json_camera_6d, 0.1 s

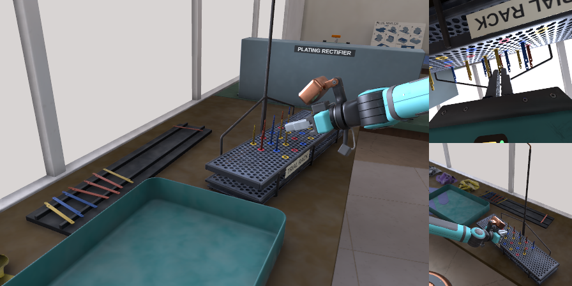R 208 -44 921, -73 15 66, -61 28 -74, 5. Base. Camera 438, 2 -92 -39
{"arm": {"position": [0.208, -0.044, 0.921], "rotation": [0.300, 0.947, 0.114, -0.608, 0.283, -0.742], "gripper": 0.005}, "base": [0.000, 0.000, 0.000]}

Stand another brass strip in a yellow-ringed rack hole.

{"arm": {"position": [0.209, -0.045, 0.921], "rotation": [0.300, 0.947, 0.115, -0.608, 0.283, -0.742], "gripper": 0.015}, "base": [0.000, 0.000, 0.000]}
